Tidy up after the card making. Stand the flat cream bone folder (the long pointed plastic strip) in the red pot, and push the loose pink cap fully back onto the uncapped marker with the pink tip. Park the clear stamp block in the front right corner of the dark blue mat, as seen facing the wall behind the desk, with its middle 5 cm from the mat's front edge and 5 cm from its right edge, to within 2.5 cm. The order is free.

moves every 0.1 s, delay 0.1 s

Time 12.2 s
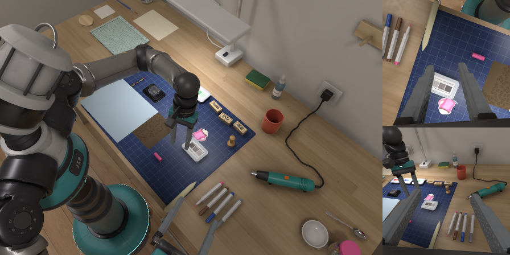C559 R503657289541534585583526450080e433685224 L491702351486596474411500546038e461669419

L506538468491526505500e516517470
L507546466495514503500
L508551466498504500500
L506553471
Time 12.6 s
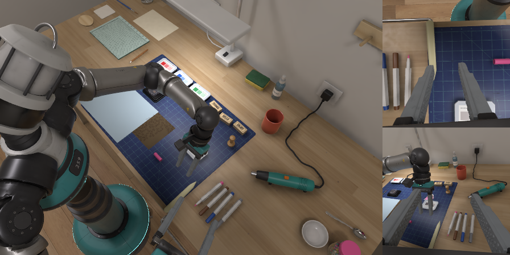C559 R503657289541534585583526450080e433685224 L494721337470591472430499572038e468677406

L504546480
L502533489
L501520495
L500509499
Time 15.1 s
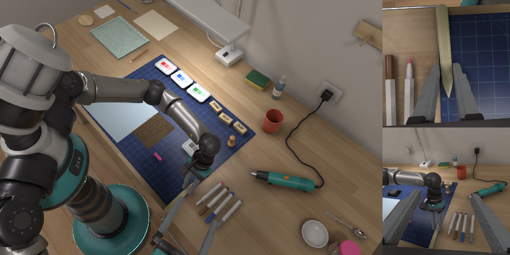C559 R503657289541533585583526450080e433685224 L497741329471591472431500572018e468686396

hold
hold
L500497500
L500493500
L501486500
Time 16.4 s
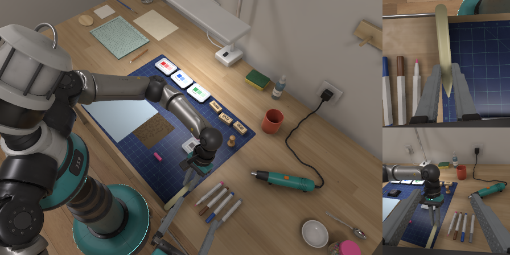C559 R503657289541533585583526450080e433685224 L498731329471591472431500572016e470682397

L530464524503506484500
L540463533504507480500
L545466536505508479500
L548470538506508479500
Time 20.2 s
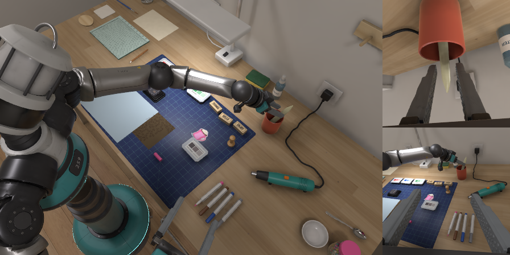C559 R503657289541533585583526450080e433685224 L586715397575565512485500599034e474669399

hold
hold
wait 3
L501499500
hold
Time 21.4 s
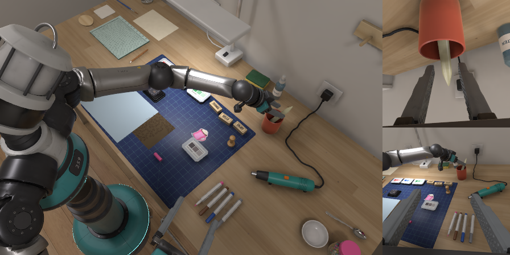C559 R503657289541533585583526450080e433685224 L586714397575566511485500599037e474669398

R500477500e501478500 L499477500e499479501
R500475500e502476500 L499476500e499477502
R500476500e501477500 L500476500e500477501
R500479500e500479500 L500479500e500479500
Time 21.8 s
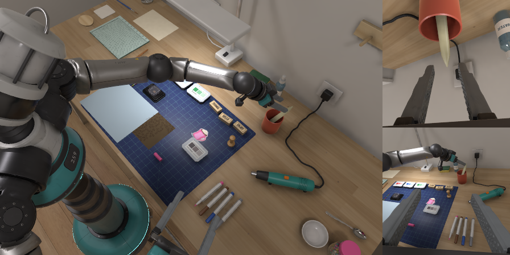C559 R503646289541533585583526450080e434676223 L586703397575565512485500599037e474660399

R500485500e497483500 L500486500e500482498
Re497491500 L500494500e500490498
hold
hold
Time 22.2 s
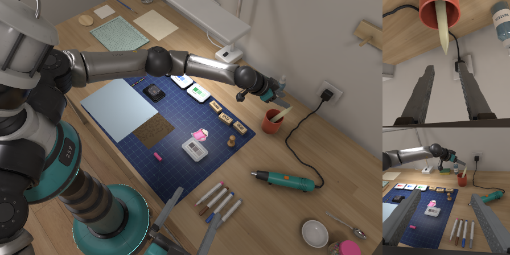C559 R503641289541534585583526450080e433668223 L586698397575566512485500599037e474653398

hold
hold
L492499500496498500528
L481500501491495500500
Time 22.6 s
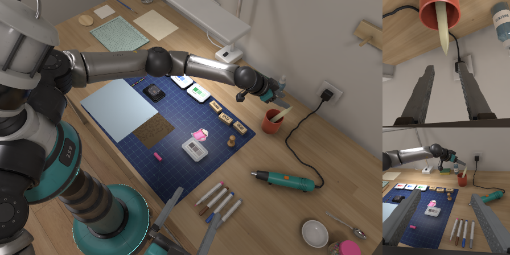C559 R503641289541533585583526450080e433669224 L586698397575566511485501599039e474653398

L466501506485491500500
L455501509480488501500
L446501512476486502500
L441502515473484502500
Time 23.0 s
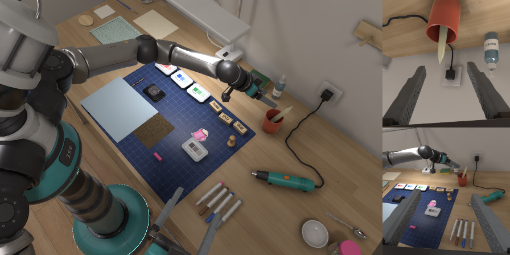C559 R503641289541533585583526450080e433669224 L570699400573568506470524592065e464656415

L439503518472483503500
L440504519472483504500
L441505520473482505500
L441505521473482506500
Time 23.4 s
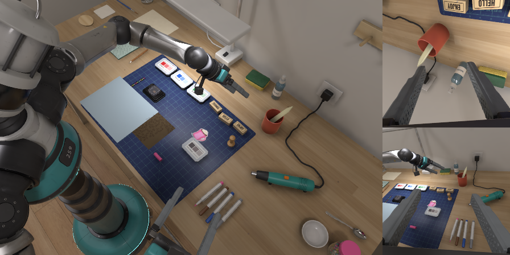C559 R503641289541533585583526450080e433669224 L543701408570572495448555565065e441653434

L441506522473482507500
L441506523474482507500
L446507521476483507500
L453506519479484507500
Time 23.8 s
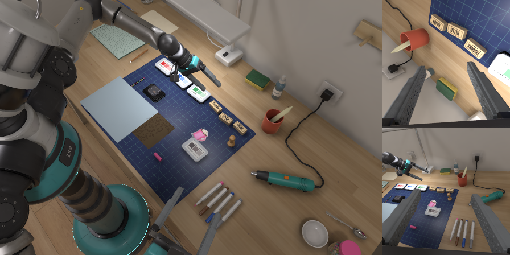C559 R503641289541533585583526450080e433669224 L518704418565574485429567524065e420636443

L458507518481486507500e477472499
L459507519483486508500e477481498
L459507520484485508500e473491498
L456509519482485509500e469498498
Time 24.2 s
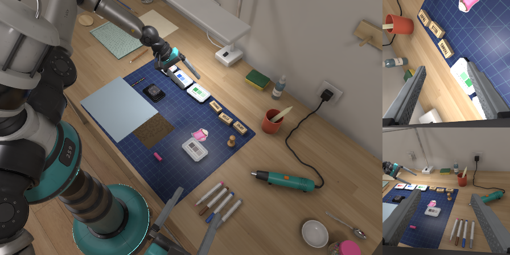C559 R503641289541533585583526450080e433669224 L499707426561576477421560489065e409623443

L450512521479483510500
L445516522477481512500
L444520522477481513500
L447525521478481514500
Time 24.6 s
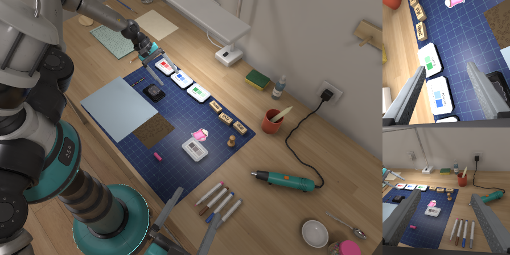C559 R503641289541533585583526450080e433668224 L477713435556577468421537452065e395623441

L453532517480482514500
L465533512483484513500
L483528505488489509500
L495520500494493506500
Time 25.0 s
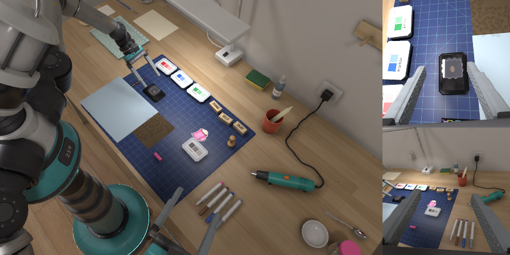C559 R503641289541533585583526450080e433668224 L459726441550576459432505427065e392628441

L499509499498497503500
hold
hold
hold
L504505494500505501500
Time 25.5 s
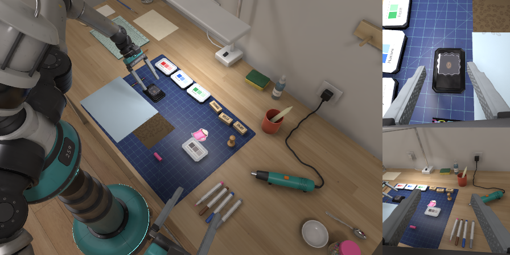C559 R503641289541533585583526450080e433668224 L459730441549576458435500424065e395631442

L508509489500509501500
L508513491500507500500
L504514495500503500500
L502508498500501500500
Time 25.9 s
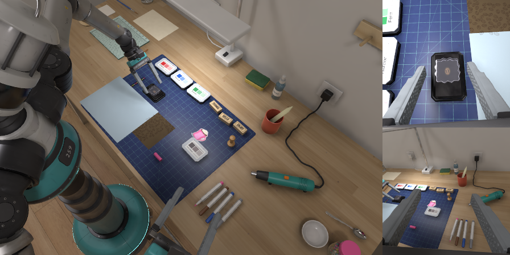C559 R503641289541533585583526450080e433668224 L461733438545577454429500430065e400633443

L501503499
hold
L500500500500500500466
hold
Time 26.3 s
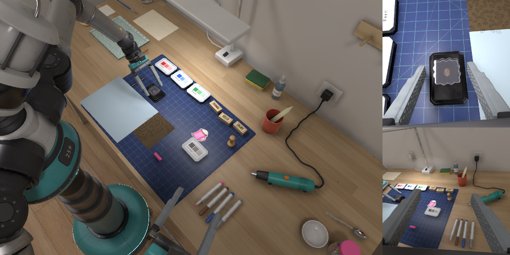C559 R503641289541533585583526450080e433668224 L462736437544577454428500431065e402635443

hold
hold
hold
hold
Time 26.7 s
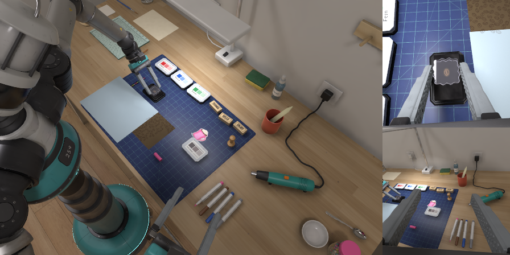C559 R503641289541533585583526450080e433668224 L462736437544577454428500431042e402635443

L499499500
L500496500
L500491500
L500484500
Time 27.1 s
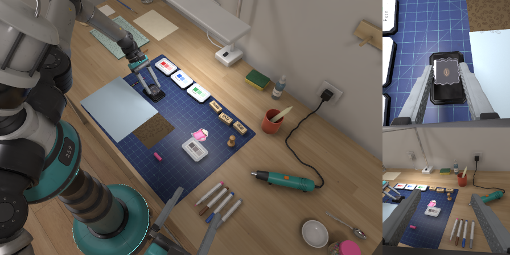C559 R503641289541533585583526450080e433668224 L462735437544577454428500431041e402634443

L500479500
L501486500
L501495500
hold
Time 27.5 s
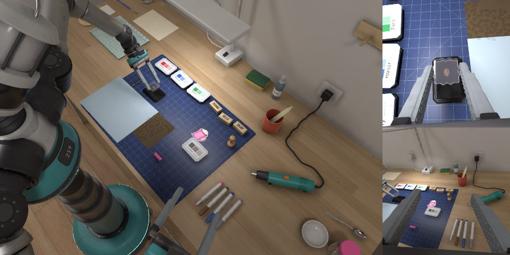C559 R503641289541533585583526450080e433668224 L462728437544577454428500431041e398630443

hold
L501494495
L503488487500501500500
L506487470500504500500
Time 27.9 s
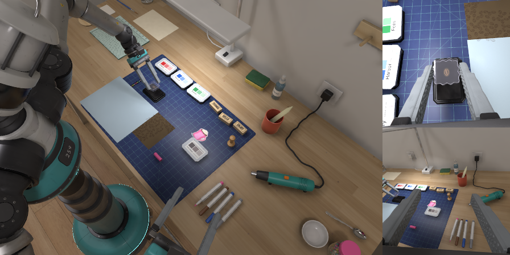C559 R503641289541533585583526450080e433668224 L462727437544577454428500431041e397630442

L509488454500507500500
L512491444500509501500
L512494440500510501500
L512498438500510500500
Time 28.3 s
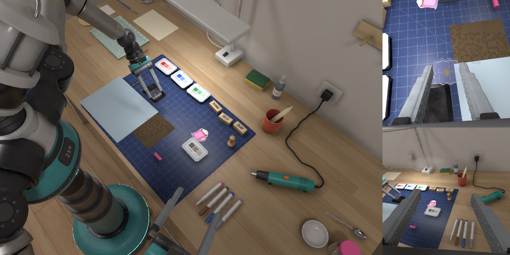C559 R503641289541533585583526450080e433668224 L465722419539577450422500438041e397625442

L512500438500510500500
L513501437499510500500
L512502437499509500500
L512503438499509500500
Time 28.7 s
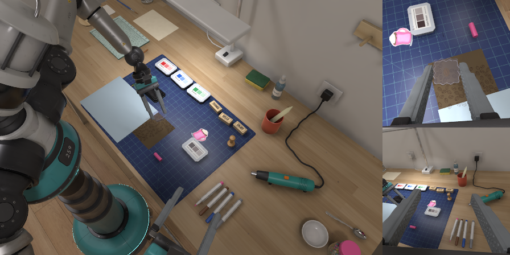C559 R503641289541533585583526450080e433668224 L470722392531578445413500451041e409627443

L512504439499509500500
L512506439499509500500
L512508440499509499500
L512511441499509499500e538545482
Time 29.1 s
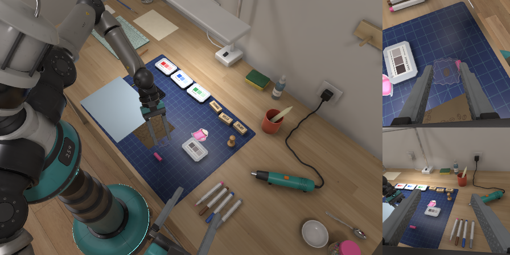C559 R503641289541534585583526450080e433668224 L475724364523577441407499463041e422642442

L512513442499509500500
L511516444499508500500
L509519450500507499500
L506521465
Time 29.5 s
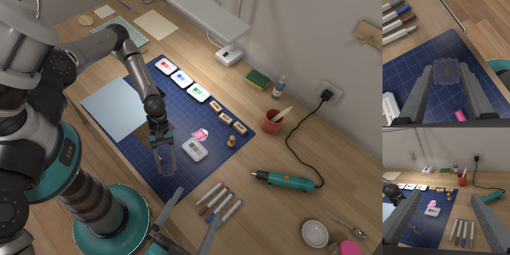C559 R503641289541534585583526450080e433669223 L481729339515576437403499476041e439662431

R500500500 L503520482500501500500
L501516494
L501511499500500500520
L500506500
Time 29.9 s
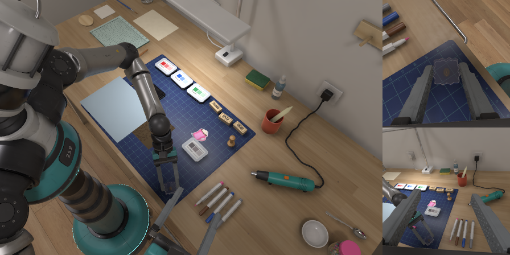C559 R503641289541534585583526450080e433669223 L483738329513577437402500480041e444671423

hold
hold
hold
hold
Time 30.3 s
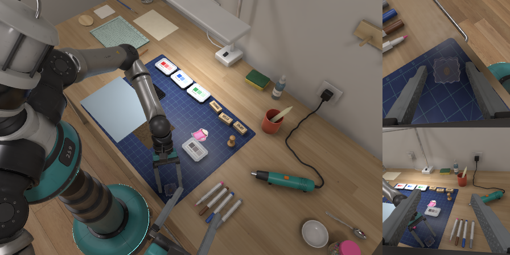C559 R503641289541533585583526450080e433669223 L483739329513577437402500480061e444672423

R501508504498500501460 L500496502
R503518509496501502460 L499491504500499500500
R505532517492502503460 L499482507499497499500
R507544523489503505460 L497476510497495498468
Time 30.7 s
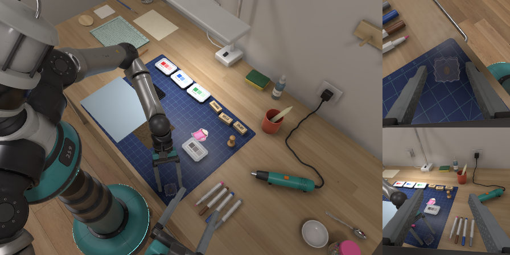C559 R504645291541537584582526449068e433669224 L482737329513577437402500479061e443671424

R508552527487504506461 L493476520495489497500
R508555528487504506500 L488478528493485496500
R507551525488503505500e512512516 L485484530493485496500
R506546521488503505500e513512518 L485491529493486496500
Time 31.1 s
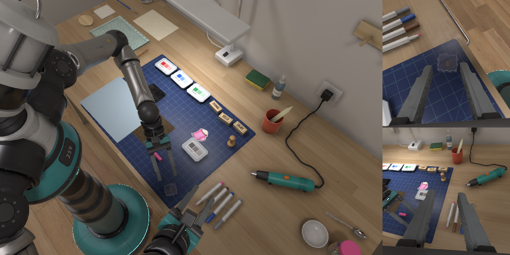C559 R507667302541554573577523441032e436672227 L479727338526571435407502465039e433663433

R505538517490503504500 L487496524493489497500
R503525511494502502500 L491498516495493498500
R502516506496501502500 L494500509497495499500
R502513505497501502500 L495501507498496499500
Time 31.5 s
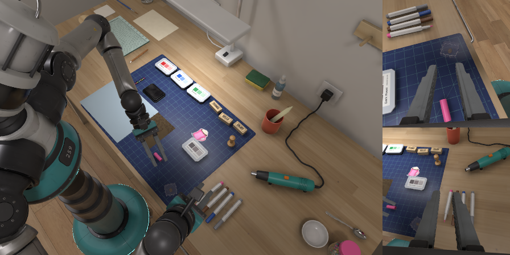C559 R509683310540566564574518435020e440676234 L474725348540563434414502449029e420655440

R502512505497501501500 L496501508498497499500
R502512505497501501500 L496501508498497499500
R502513505497501502500 L496501509498496498500
R501513505497501501500 L496501509498496498500
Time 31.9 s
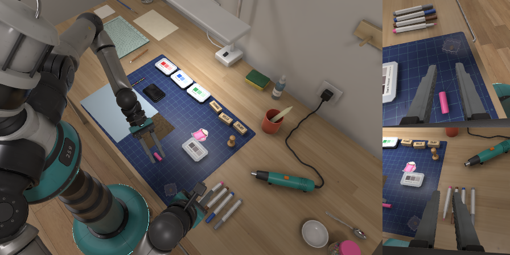C559 R510689312539570560573517433020e442678236 L472725351545561434417502445029e414655440

R501513505497501501500 L495501509498496499500
R503518508496501502500 L494502512497495499500
R504531512492502503500 L490506520496494498500
R505540515490503504500 L487510526495493498500
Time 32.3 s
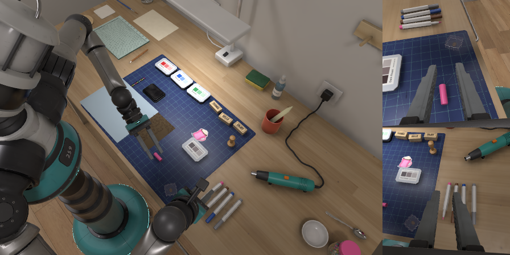C559 R511695315538574556571515432020e444679239 L470725356550557435420501440029e404655440

R505548516489503505500 L488515523497495498500
R506556516487504505500 L491520517499498499500
R506558515486504505500 L496519509e502505499
R505556512487503505500 L501513502e506507499
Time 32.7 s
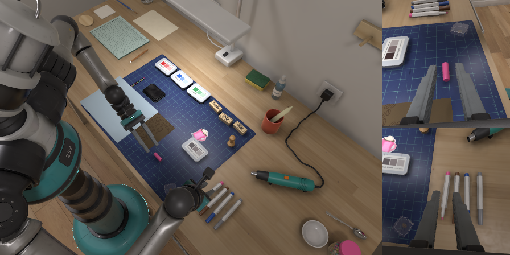C559 R513716322534585540567508426020e448684250 L465732365556553436424500434029e394656439

R503544506490503504500 L502507498e504506499
R501529502494502503500 L500503499e502502500
R501514501497501501500
R500505500 L500500500
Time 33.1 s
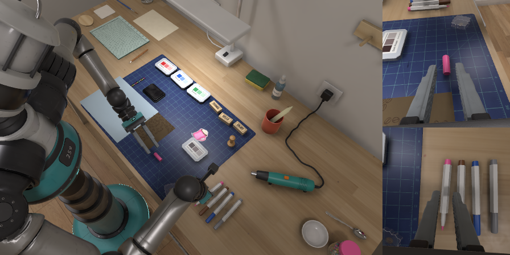C559 R515736325530592526564501423020e451687261 L465735365556552436424500434029e396658438

hold
hold
hold
L501501499
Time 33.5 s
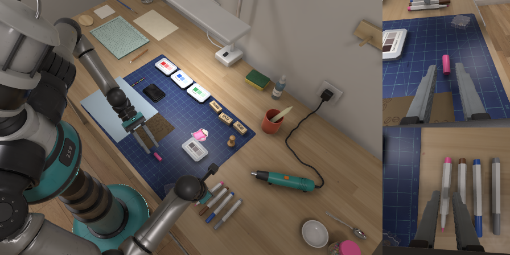C559 R515737325530592525564500423020e451687261 L465735365556553436424500435029e396658438

R498501499 L503502497
R497502499 L503502497500499500500
R497502499499499501500 L503502497
R498503499 L503503497
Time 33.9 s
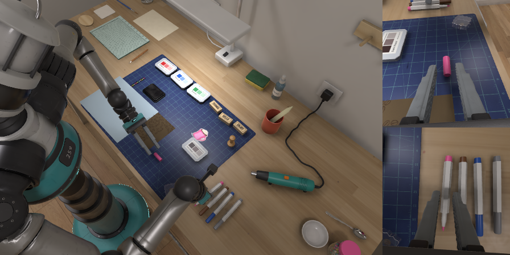C559 R514738325530592525564500423020e450687261 L466736364556553436425500434029e396659438

R500504500500500500500 L503504497
R500505500 L502504497
R500505500 L502505497
R500505500 L502505498
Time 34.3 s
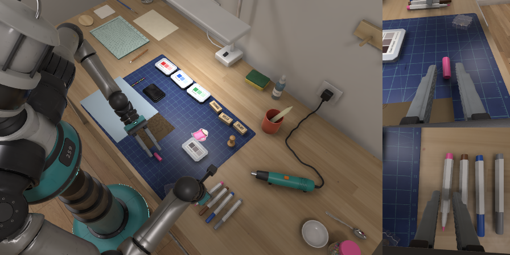C559 R513739325529593524564500423020e450687261 L467738363556553436425500434029e396662437

R500505500 L502505498
R500505500 L502504498
R500505500 L502504498
R500504500 L502505498
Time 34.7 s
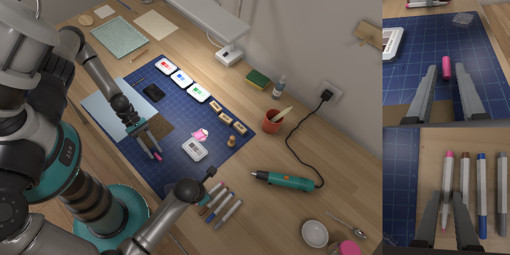C559 R513742325529593524564500423020e449688261 L468740362556553436425500434029e397664436

R500504500 L502505498
R500505500 L502504497
R500500500 L500500500500500500500
hold
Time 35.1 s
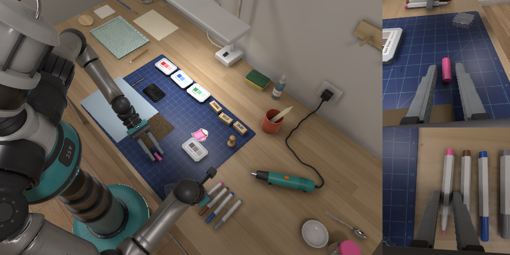C559 R513743325529593524564500423020e449688261 L469741361557552436425500434029e398666435

L499500501
hold
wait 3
R500501500 L499501500501500501500
R500502501
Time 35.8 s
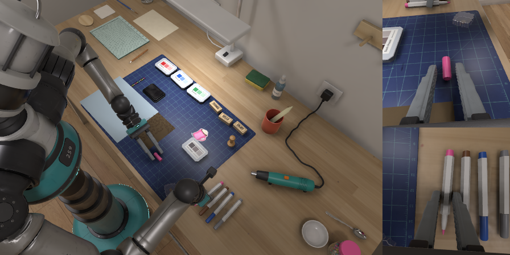C559 R513743325529593524564500423020e449688261 L469741361556552436425500434029e398665435

R499504501
R499504500
R500500500 L500500500
hold
hold
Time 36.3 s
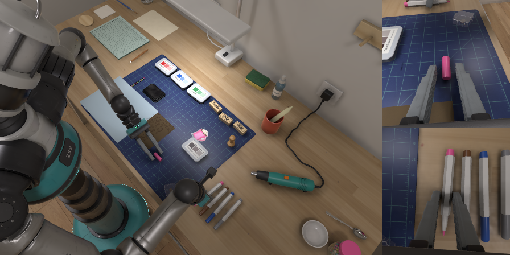C559 R513743325529593524564500423020e449688261 L469741361556553437425500434029e397665435

hold
hold
hold
R500500500500500500480 L500500500500500500470
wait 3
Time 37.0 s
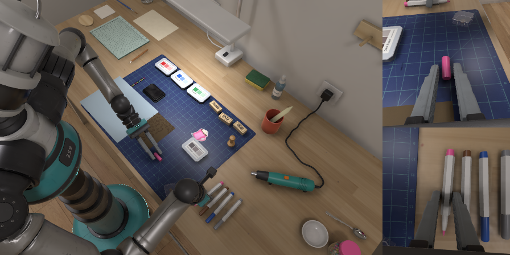C559 R513743325529593524564500423020e449688262 L469741361556553437425500434018e397665436

hold
hold
hold
R500497500 L500497500
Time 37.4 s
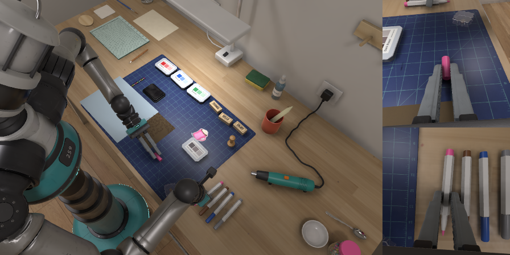C559 R513743325529593524564500423014e449688262 L469741361556553437425500434012e397665436

R499493500 L500493500
R500486500 L501487500
R500480500 L501480499
R500483500 L501483499
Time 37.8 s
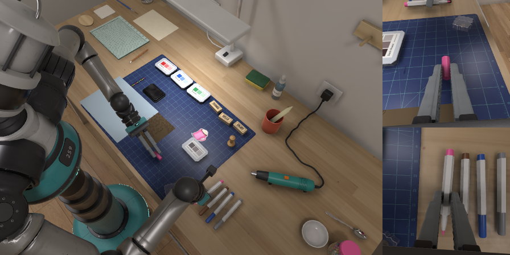C559 R513739325529592524564500423014e450688261 L469737361556553437425500434012e397663436

L500493500
hold
L500500500
hold
R500494500501501500500 L501497501
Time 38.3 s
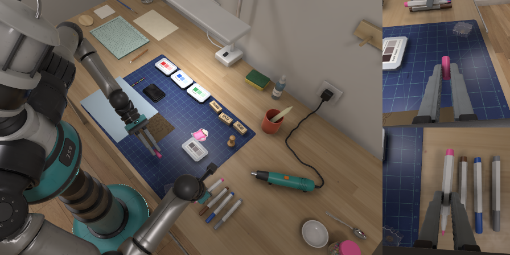C559 R513736325529593524564500423014e451687260 L469733361556553437425500434012e396661437

R500485500502503500500 L503492502
R502473502506511502500 L510487507504499498500
R504462506511522505500 L518483513510499496500e490497499
R507457513515528507500 L525480519515498495500e488502496
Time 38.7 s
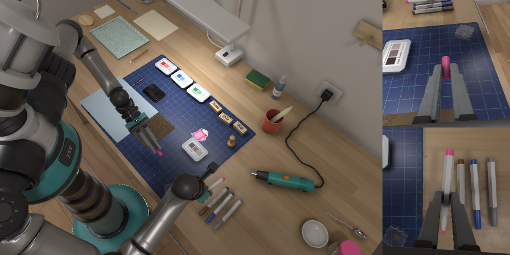C559 R514729325530592526558504419014e451686260 L471730363557554438425503433012e396659438

R511457521516531508500 L530479524518498495500e491507495
R517465530517532509500 L535480528519498495500e501507498
R522477539518532510500 L536480528520499496500e514504502
R523492544518531510500e509496541 L536480527520499496500
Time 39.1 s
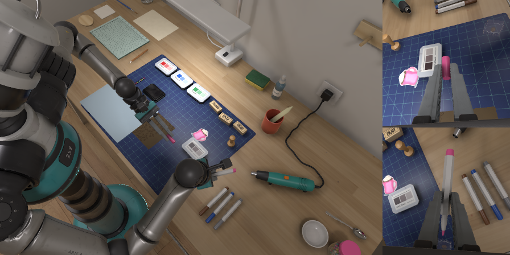C559 R519712334533588533515530406014e455685269 L484721373563563455428525435012e394660437

R523503546518531510500e508492535 L536480527520499497500
R521510546518530511500e507490530 L536480525520500498500
R519514545518529511500e507489526 L535480524520500498500e537489505
R514515542517527511500e507489522 L531483518517499499500e529507497
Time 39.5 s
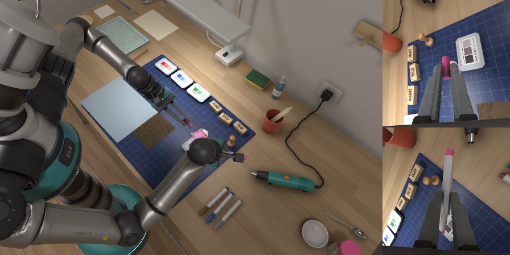C559 R529711354535584541466552422014e460681286 L500712384566571476430547446012e407657440

R508513539516524510500e505489519 L526487507513499499500e524526489
R503511534514519509500e503490517 L522491498510500499500e523529486
R498505525508511505500e503492511 L516496494506501500500e518521488
R495500516503504502500e503494505 L510501494
